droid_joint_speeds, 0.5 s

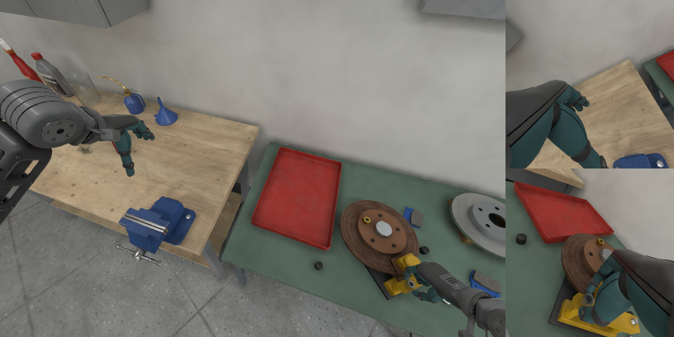R joints -45 47 33 126 60 -54 -9, 357 -433 123, 0 0 -100, 97 25 0, 13, tips 15 27 124, 16 66 125, 6 44 74, -10 40 66. L joints 58 58 -36 112 59 -92 37, 557 308 397, 0 0 -100, -100 0 0, 96, tips 15 12 123, 21 -106 124, 4 -106 125, -13 -107 122. Torso joints 442. Base. Camera 234 5 778, 61 4 -79, 7 -100 0

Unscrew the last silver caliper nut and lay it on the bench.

[0.00, 0.02, 0.00, -0.02, 0.06, 0.02, -0.08, 0.87, 0.000, 0.000, 0.000, -0.001, 0.004, 0.001, 0.000, 0.000, 0.000, 0.000, 0.000, 0.000, 0.00, 0.00, 0.00, 0.00, 0.00, 0.00, 0.00, 0.00, 0.000, 0.000, 0.000, 0.000, 0.000, 0.000, 0.000, 0.000, 0.000, 0.000, 0.000, 0.000, 0.000, 0.000, 0.000, 0.000]
